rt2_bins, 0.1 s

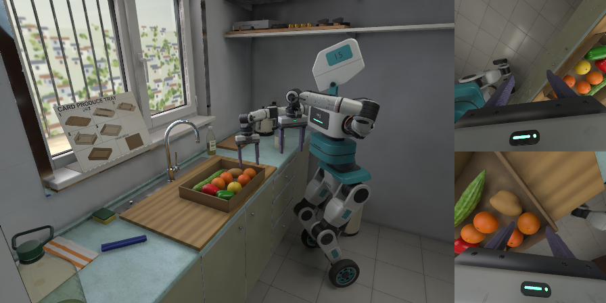R 580 39 119, -1 20 -98, -100 3 2, 85. L 438 263 272, 0 0 -100, 100 -1 0, 89. Base. Camera 998 1401 761, -20 -91 -37, -97 22 -3

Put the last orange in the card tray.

0 120 110 134 125 129 128 86 128 128 128 128 128 128 78 128 128 128
